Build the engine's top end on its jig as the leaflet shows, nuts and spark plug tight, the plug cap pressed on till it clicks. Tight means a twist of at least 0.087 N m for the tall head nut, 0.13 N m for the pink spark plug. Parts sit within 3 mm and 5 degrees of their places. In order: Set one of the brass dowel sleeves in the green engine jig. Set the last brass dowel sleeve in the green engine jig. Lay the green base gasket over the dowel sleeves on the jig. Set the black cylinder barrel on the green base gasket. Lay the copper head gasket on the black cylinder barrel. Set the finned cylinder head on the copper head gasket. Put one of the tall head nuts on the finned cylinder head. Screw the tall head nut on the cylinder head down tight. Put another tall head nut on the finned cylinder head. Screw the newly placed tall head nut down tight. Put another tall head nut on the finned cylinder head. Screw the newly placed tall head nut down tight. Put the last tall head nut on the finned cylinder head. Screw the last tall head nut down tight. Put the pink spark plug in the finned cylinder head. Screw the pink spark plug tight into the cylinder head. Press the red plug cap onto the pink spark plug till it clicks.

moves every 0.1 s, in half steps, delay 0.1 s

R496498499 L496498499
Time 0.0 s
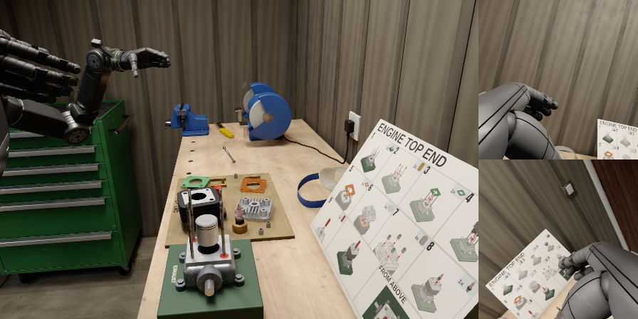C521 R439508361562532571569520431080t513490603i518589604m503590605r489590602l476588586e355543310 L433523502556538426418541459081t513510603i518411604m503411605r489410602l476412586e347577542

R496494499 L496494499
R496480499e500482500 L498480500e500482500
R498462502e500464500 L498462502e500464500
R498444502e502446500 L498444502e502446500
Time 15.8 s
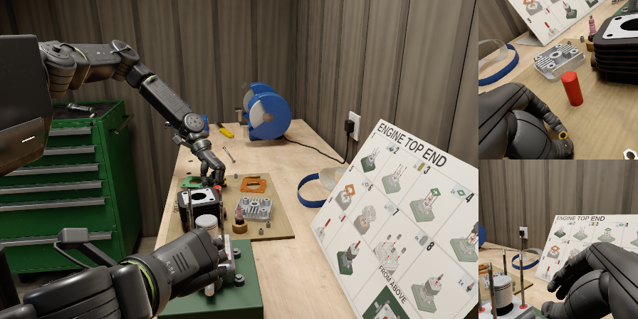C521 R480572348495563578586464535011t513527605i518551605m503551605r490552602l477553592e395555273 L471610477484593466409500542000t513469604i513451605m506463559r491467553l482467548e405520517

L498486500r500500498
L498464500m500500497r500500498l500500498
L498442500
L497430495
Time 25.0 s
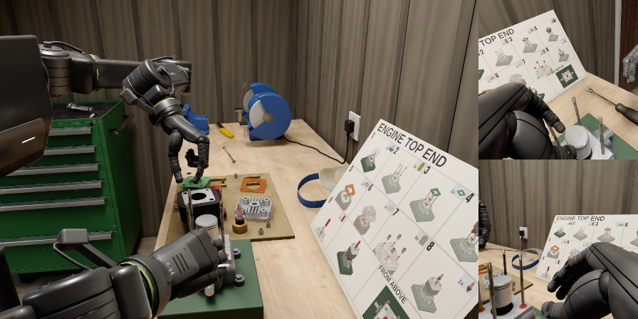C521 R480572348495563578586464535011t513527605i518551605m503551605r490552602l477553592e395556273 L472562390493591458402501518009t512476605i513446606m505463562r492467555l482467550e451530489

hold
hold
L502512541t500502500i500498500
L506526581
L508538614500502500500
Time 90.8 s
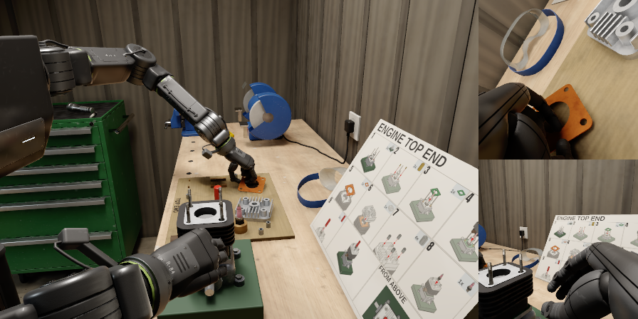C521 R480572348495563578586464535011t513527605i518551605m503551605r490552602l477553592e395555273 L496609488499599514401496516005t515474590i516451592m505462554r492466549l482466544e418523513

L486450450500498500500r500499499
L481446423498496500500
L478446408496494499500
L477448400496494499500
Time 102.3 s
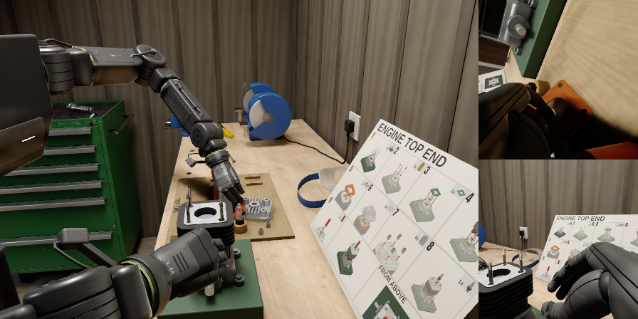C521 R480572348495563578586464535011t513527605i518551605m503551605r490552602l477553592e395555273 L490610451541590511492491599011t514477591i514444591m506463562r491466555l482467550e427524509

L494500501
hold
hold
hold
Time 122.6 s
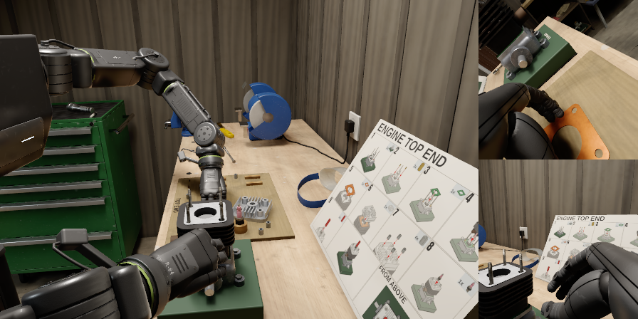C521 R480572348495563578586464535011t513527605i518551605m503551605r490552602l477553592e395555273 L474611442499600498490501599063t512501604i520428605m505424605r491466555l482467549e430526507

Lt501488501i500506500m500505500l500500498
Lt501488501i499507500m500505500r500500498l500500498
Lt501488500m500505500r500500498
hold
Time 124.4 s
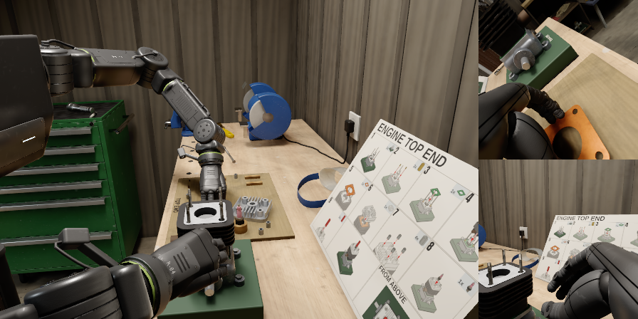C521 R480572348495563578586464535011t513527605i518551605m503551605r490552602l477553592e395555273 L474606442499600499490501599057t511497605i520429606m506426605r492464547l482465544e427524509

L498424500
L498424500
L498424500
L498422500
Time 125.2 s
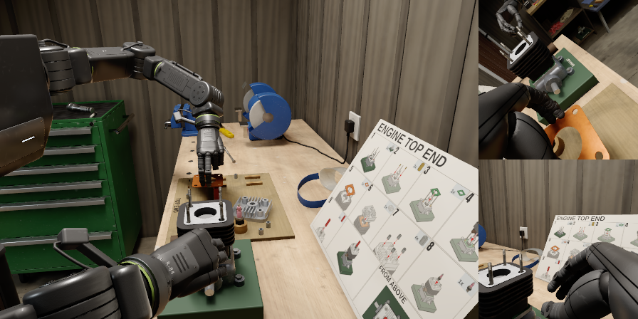C521 R480572348495563578586464535011t513527605i518551605m503551605r490552602l477553592e395555273 L474581442499600499490501599057t511497605i520429606m506426605r492464547l482465544e420519513

L501424453
L504432431e545476478
L506448411e564472466
L507460395
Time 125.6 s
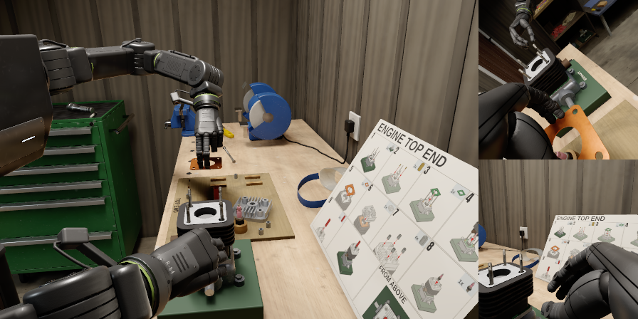C521 R480572348495563578586464535011t513527605i518551605m503551605r490552602l477553592e395555273 L475569434498600499490501599057t511497605i520429606m506426605r492464547l482465544e426516510

L506470389
L507472385
L507476385498502500500
L507476383
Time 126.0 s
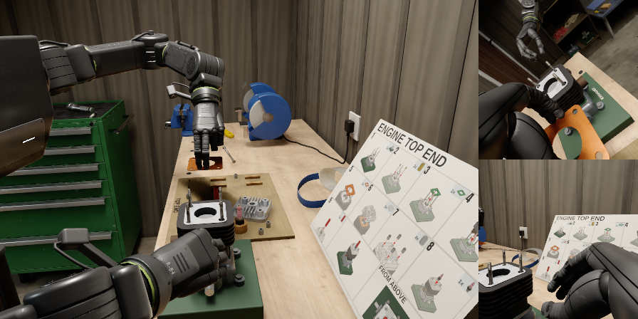C521 R480572348495563578586464535011t513527605i518551605m503551605r490552602l477553592e395555273 L476564416498600500490500599057t511497605i520429606m506426605r492464547l482465544e439512501

L507476383e580470418
L507476383e575470411
L509478384e567466409
L508482387
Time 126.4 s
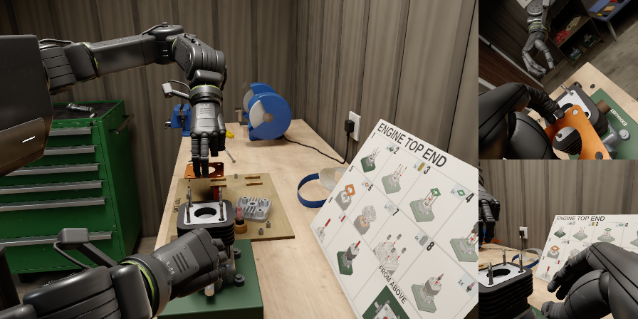C521 R480572348495563578586464535011t513527605i518551605m503551605r490552602l477553592e395555273 L478560397498600499491500600057t511497605i520429606m506426605r492464547l482465544e452506487

L505500413
L500520447
L498526479
L498518498
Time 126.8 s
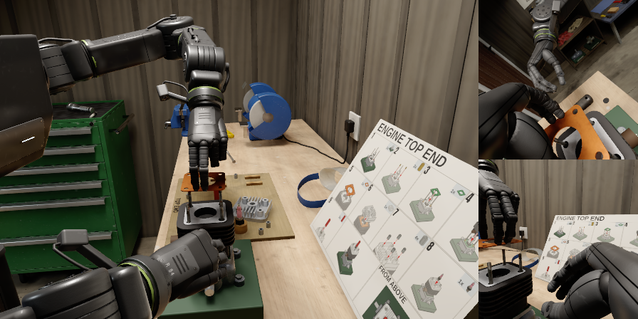C521 R480572347495562578586464535011t513527605i518551605m503551605r490552602l477553592e395555273 L479561383498600499491500600057t511497605i520429606m506426605r492464547l482465544e458505477

hold
hold
L498500502
hold
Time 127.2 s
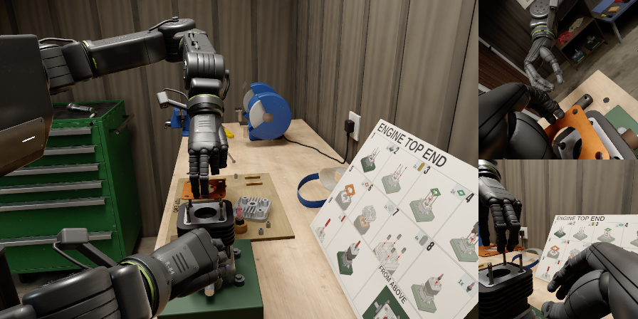C521 R480572348495563578586464535011t513527605i518551605m503551605r490552602l477553592e395555273 L479562383498600499491501600057t511497605i520429606m506426605r492464547l482465544e458506477

L498502502498498498500
L498504500499494494500
L496508499500492492500
L496510499499494494500
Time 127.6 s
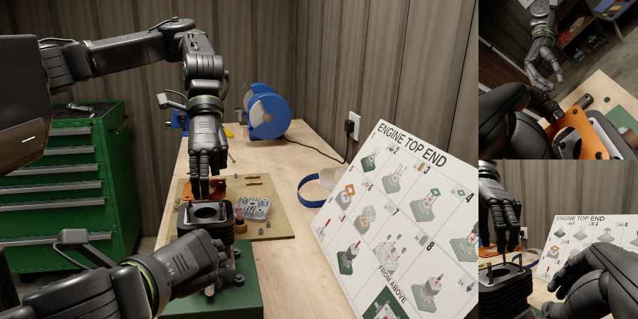C521 R480572347495563578586464535011t513527605i518551605m503551605r490552602l477553592e395555273 L479563383500600498489502599057t511497605i520429606m506426605r492464547l482465544e458506477

L496512499
L498514500
L498514502
L498514502
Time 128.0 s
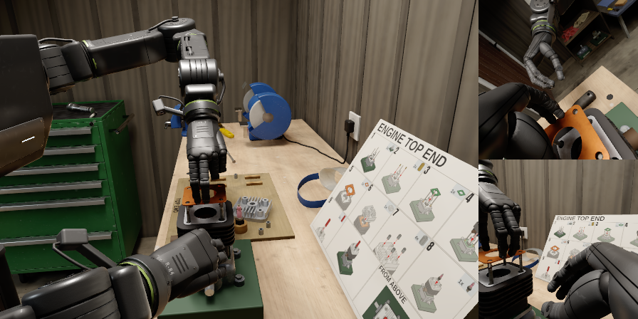C521 R480572347495563578586464535011t513527605i518551605m503551605r490552602l477553592e395555273 L479565382502600498487502599057t511497605i520429606m506426605r492464547l482465544e458506477

L498514502
L496514501
L498514502
L498514502
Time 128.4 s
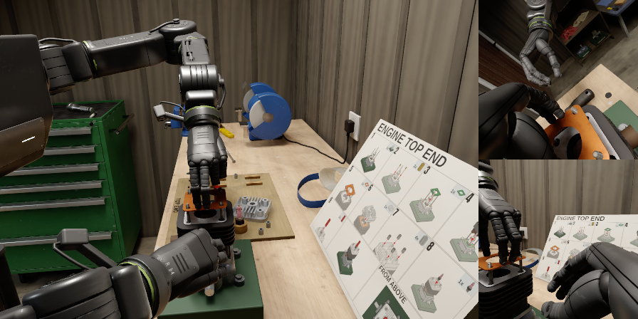C521 R480572348495563578586464535011t513527605i518551605m503551605r490552602l477553592e395555273 L479568383502600498487502599057t511497605i520429606m506426605r492464547l482465544e459508477

L498512502
L498512502
L498514502
L498514502
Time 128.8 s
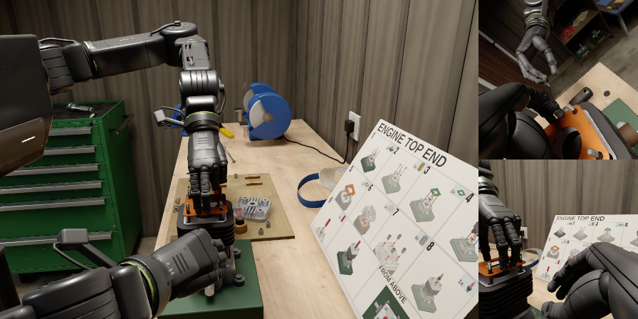C521 R480572347495563578586464535011t513527605i518551605m503551605r490552602l477553592e395555273 L479570383502600498487502599057t511497605i520429606m506426605r492464547l482465544e459509477

L498514502
L498512502
L498510502e504500493
hold
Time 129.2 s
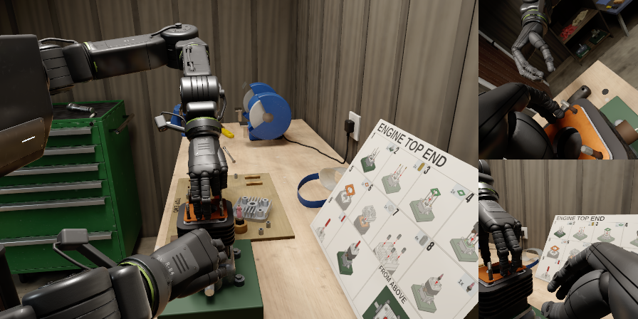C521 R480572347495563578586464535011t513527605i518551605m503551605r490552602l477553592e395555273 L479573383502600498487502599057t511497605i520429606m506426605r492464547l482465544e459510476

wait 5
L498498502
hold
hold
Lt502478498i499510499m499510498
Lt502489500i499502500m499503499r500501502l500500501
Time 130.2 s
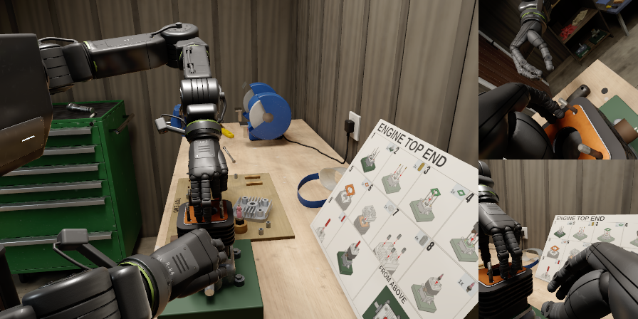C521 R480572347495563578586464535011t513527605i518551605m503551605r490552602l477553592e395555273 L479573383502600498487502599057t511497605i520429606m506426605r492464547l482465544e459509476

Lt501502500i500493500m500495500r500501504l501502505
Lt501507500i500489500m500492500r500501505l500501504
Lt501510499i500489499m500492500r500501503
Lt501506499i500495500l500500501
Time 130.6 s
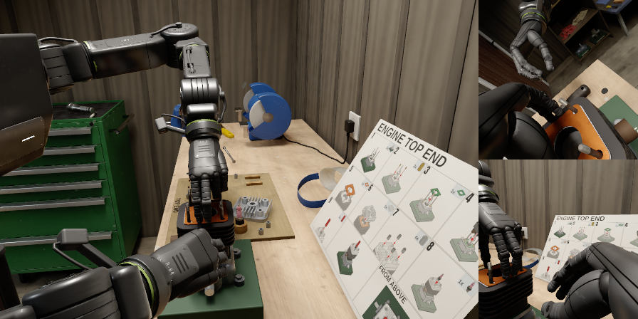C521 R480572347495563578586464535011t513527605i518551605m503551605r490552602l477553592e395555273 L479573383502600498487502599068t512501605i520420606m505420605r492465552l482467547e459509476

L498490502i500499500r500500502l500500501
L498468502r500500502l500500501
L498446502l500500501
L498434502r500500502
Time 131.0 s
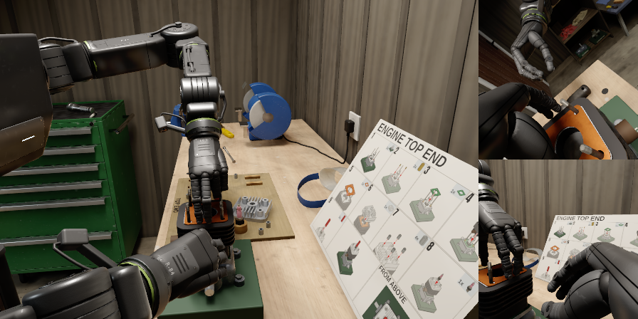C521 R480572347495563578586464535011t513527605i518551605m503551605r490552602l477553592e395555273 L479570383502600498487502599074t513504604i520418605m505417605r492466554l482467549e459508477

L498442502l501500501
L498462502
hold
L498494502
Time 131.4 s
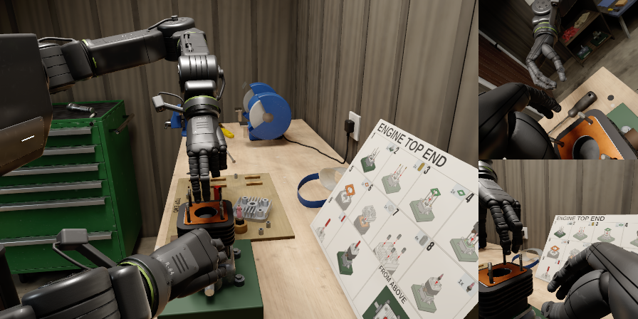C521 R480572347495563578586464535011t513527605i518551605m503551605r490552602l477553592e395555273 L479562383502600498487502599074t513504604i520418605m505417605r492466556l482467550e458505478

hold
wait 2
Lt500501500i500498500m500499500r500501502l500501501
Lt500503499i499496499m499497500r500502517l502504509
Lt500505499i498494499m499495500r498481541l499495530
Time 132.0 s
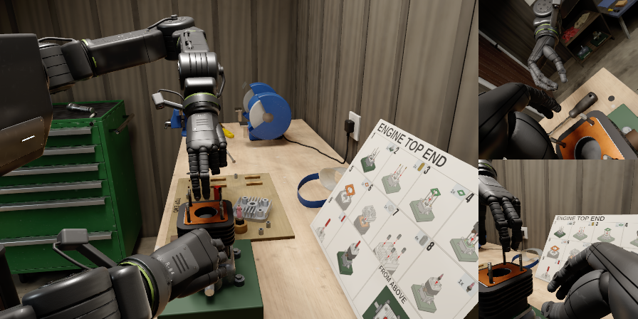C521 R480572347495563578586464535011t513527605i518551605m503551605r490552602l477553592e395555273 L479562383502600498487502599076t513505604i520416605m505417605r492467558l482468551e458505478

Lt500505499m498494500r496457543l496468539
Lm499496500r497445525l492445524
Lr500467506l494455506
Lr501484498l499478496
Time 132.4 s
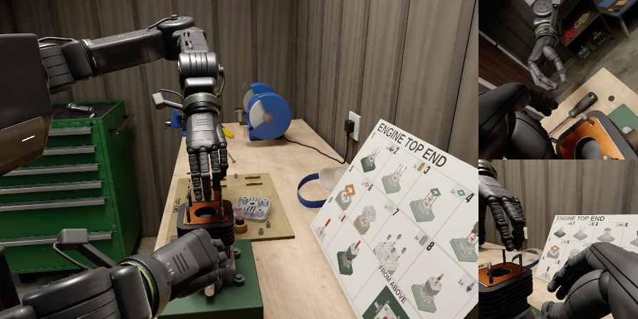C521 R480572347495563578586464535011t513527605i518551605m503551605r490552602l477553592e395555273 L479562383502600498487502599081t513510603i518411604m503411605r488421604l477428591e458505478

Lr501493498l501493497
L504496511500494500500t500491501i500505501m500505500r500502499l501500500
L520490531500484500500
L538494555500474500500i500506501m500505500r500505500e476492536
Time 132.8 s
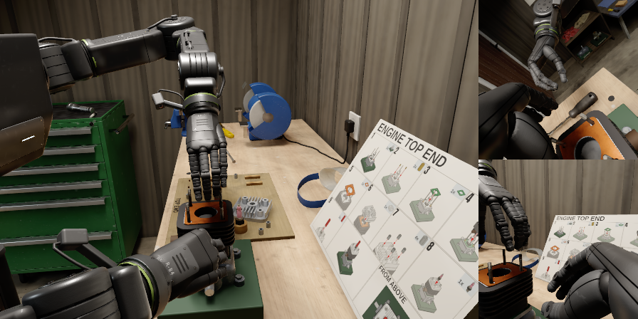C521 R480572347495563578586464535011t513527605i518551605m503551605r490552602l477553592e395555273 L480561383502600498486502599079t513505604i518414605m503413605r489415602l477416588e457505479

L554514578500462500500i500505500m500505500r500504500l500501501
L563536590500456500500t500497501i500501500m500501500l500502501
L568552597502452500500t500499500i500502500m500503500
L568556597502452500500i500501500
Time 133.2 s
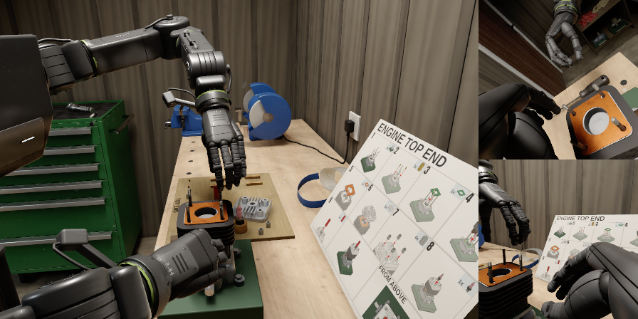C521 R480572348495563578586464535011t513527605i518551605m503551605r490552602l477553592e395555273 L489564396502600498465502594070t513500605i518419605m504418605r489420602l477419589e452506487

L564558598502452500500
L554556597502452500500m500501500
L544558597500452500500e473522533
L536556595500452500500
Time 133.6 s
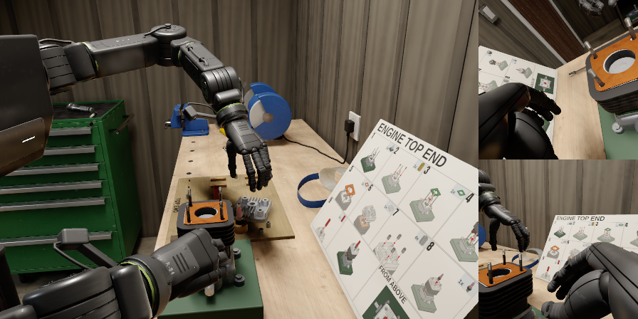C521 R480572348495563578586464535011t513527605i518551605m503551605r490552602l477553592e395555273 L499574412501600499441501581068t513500604i518420606m504420605r489420602l477420590e447511494

L526558595500450500500
L518556595502450500500
L512556594502450500500
L506556593502452500500
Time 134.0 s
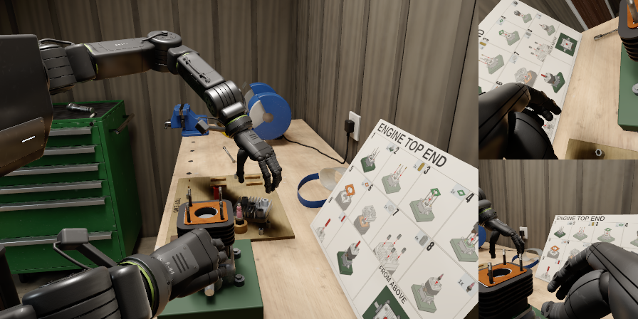C521 R480572348495563578586464535011t513527605i518551605m503551605r490552602l477553592e395555273 L504584428501600500420501561068t513501604i518420606m504420605r489420602l477420590e442515499

L504556591500452500500
L503552584500456500500
L503542568500464500500
L501530547502474500500
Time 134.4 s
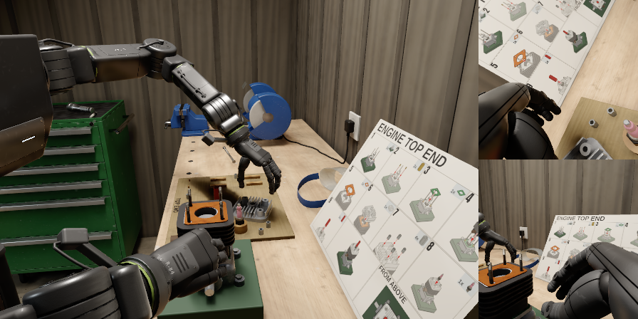C521 R480572348495563578586464535011t513527605i518551605m503551605r490552602l477553592e395555273 L505593443500600499407500537068t513501604i518420606m504420605r489420602l477420590e436520504

L499514524
hold
hold
hold
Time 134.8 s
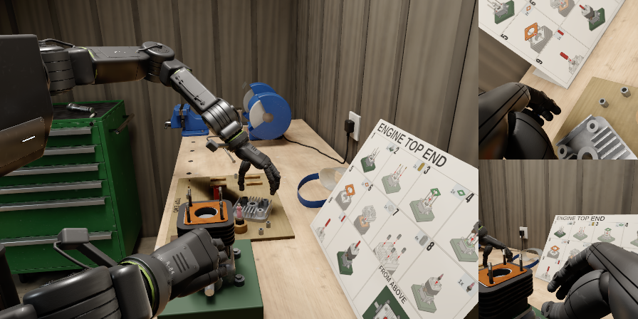C521 R480572348495563578586464535011t513527605i518551605m503551605r490552602l477553592e395555273 L505596447500600500404500529068t513501604i518420606m504420605r489420602l477420590e435521504

hold
hold
hold
L498498498
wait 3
L498524502
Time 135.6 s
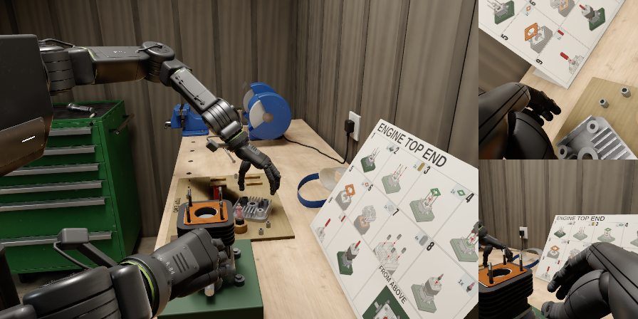C521 R480572348495563578586464535011t513527605i518551605m503551605r490552602l477553592e395555273 L505596447500600500404500529068t513501604i518420606m504420605r489420602l477420590e436521504

L498548502498498500500e517512487
L496562501
L496556499
L498542500
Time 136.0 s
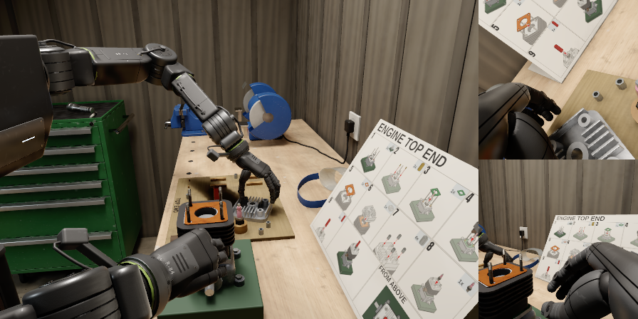C521 R480572348495563578586464535011t513527605i518551605m503551605r490552602l477553592e395555273 L505604447500600499404500528068t513501604i518420606m504420605r489420602l477420590e438523502

L496530499
L498518500
hold
hold
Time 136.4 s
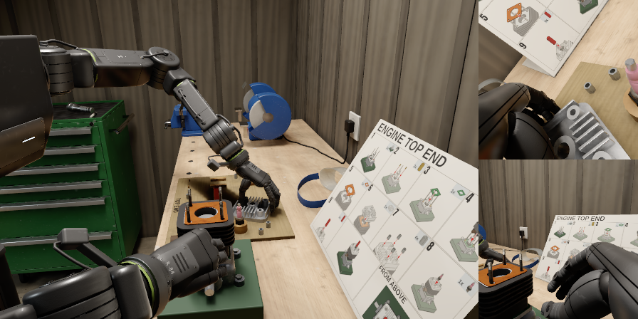C521 R480572348495563578586464535011t513527605i518551605m503551605r490552602l477553592e395555273 L505608447500600499404500528068t513501604i518420606m504420605r489420602l477420590e439525501

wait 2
Lt500493500i500504500m500505500r500505500l500505502
hold
Lt500494500i500504500m500505500r500505500l500505501
Lt500494500i500504500m500505500r500505500l500505500
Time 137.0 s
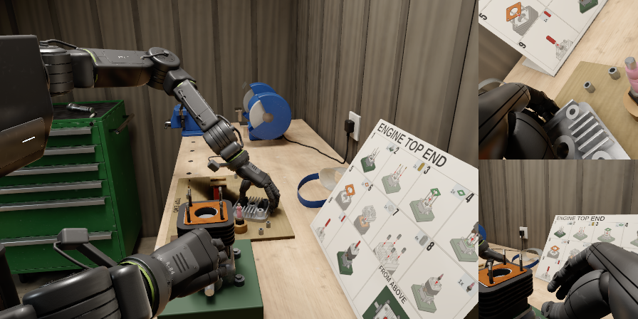C521 R480572348495563578586464535011t513527605i518551605m503551605r490552602l477553592e395555273 L505608447500600500404500528058t513495604i518424606m504424605r489424602l477424592e439525501

Lt500494500i500504500m500505500r500505500l500505500
Lt500499500i500499500m499500500r500501500
Lt500487500i500504500m500502500r500501500l499500500
Lt501476497i500511500m500505499r500503500l500499500
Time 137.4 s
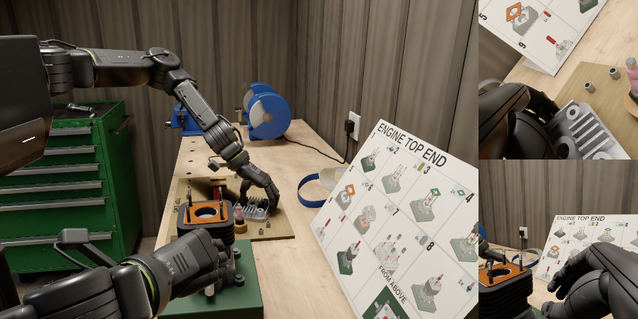C521 R480572348495563578586464535011t513527605i518551605m503551605r490552602l477553592e395555273 L505608447500600500404500529055t513494604i518426605m503426605r489426602l477430592e439525501

Lt502467494i500516499m500509499r500504500
Lt501469494r500505500
Lt501469493i499517499m500511499l500502500
hold
Lr501505500
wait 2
L498476502
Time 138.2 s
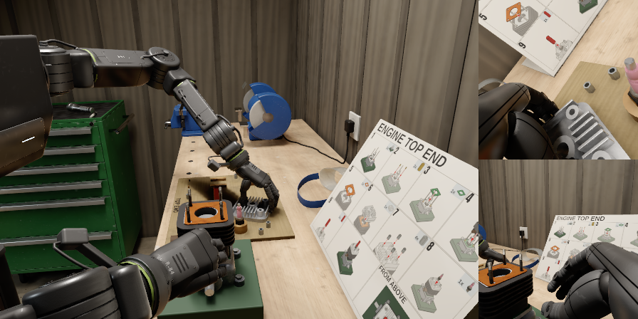C521 R480572348495563578586464535011t513527605i518551605m503551605r490552602l477553592e395555273 L505608447500600500404500529052t514491605i517427606m503426605r489426602l477431592e439525501

L498452502
L498428500
L496420497
L495414495500502500500
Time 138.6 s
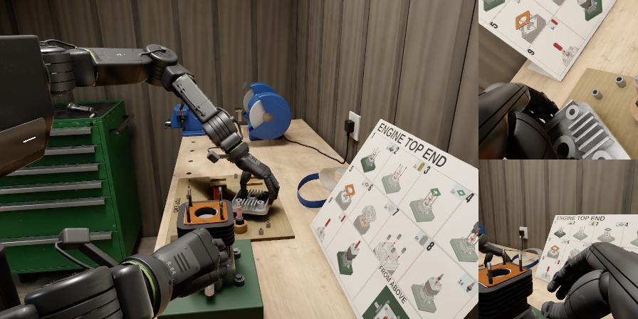C521 R480572348495563578586464535011t513527605i518551605m503551605r490552602l477553592e395555273 L505599447500600500404500528052t514491605i517427606m503426605r489426602l477431592e436522504

L494412489500506500500
Re502502502 L489410473500512500500t499469492m501510498e493468505
L482410456500520500500
L473412431500530500500
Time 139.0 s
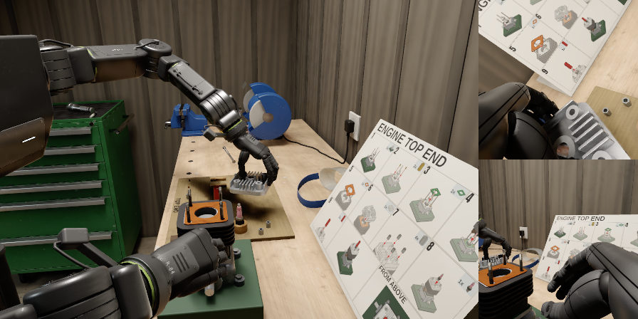C521 R480572348495563578586464535011t513527605i518551605m503551605r490552602l477553592e395555273 L504585444501600499406501534052t513491605i517427606m503426605r489426602l477431592e434517505

L464420413502540500500
L459424400502546500500
L458428396500548502500
L458430394500548502500e540462465
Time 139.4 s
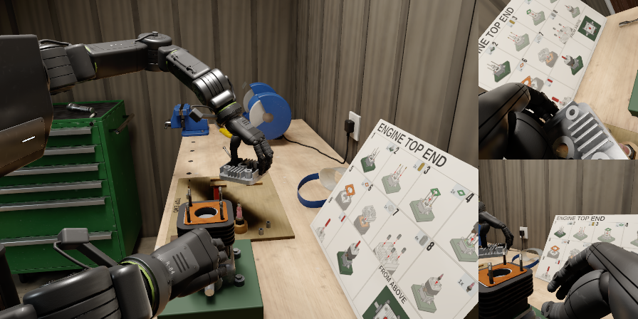C521 R480572348495563578586464535011t513527605i518551605m503551605r490552602l477553592e395555273 L498573429500600500416500555052t513491604i517427606m503426605r489426602l477431592e437513503

L458430394500548502500
L456430393500548500500
L456430395500548500500
L456430395498548500500
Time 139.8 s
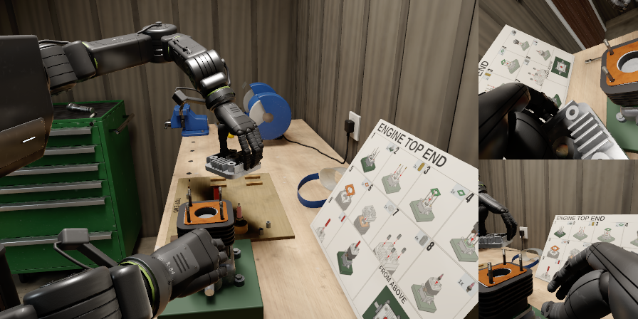C521 R480572348495563578586464535011t513527605i518551605m503551605r490552602l477553592e395555273 L492561412500600501434500575052t512491604i517427606m503426605r489426602l477431592e444506496

L458430396498550502500e547462436
L458430394498550502500e546460434
L458432394500548500500
L457442398500548500500
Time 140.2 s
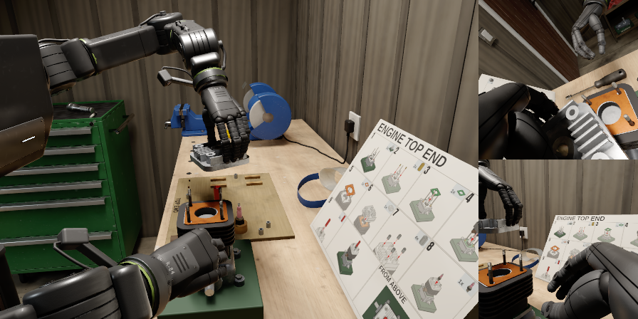C521 R480572348495563578586464535011t513527605i518551605m503551605r490552602l477553592e395555273 L485551394500600500458500591052t512491604i517427606m503426605r490426602l477431592e451500486

L460460406500546500500
L469512429498544502500
L480560455498538500500e533540458
L490584480498528500500t501469493r500505500e523546476
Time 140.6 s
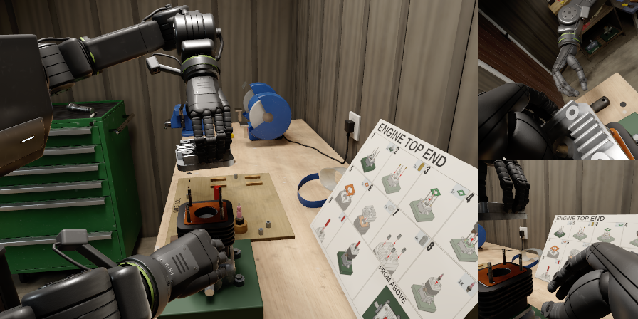C521 R480572347495562578586464535011t513527605i518551605m503551605r490552602l477553592e395555273 L480550381500600501482499598052t512491604i517427606m503426605r490426602l477431592e458501476

L495576495498518500500e515540487
L498548502
L495522503500504500500
hold
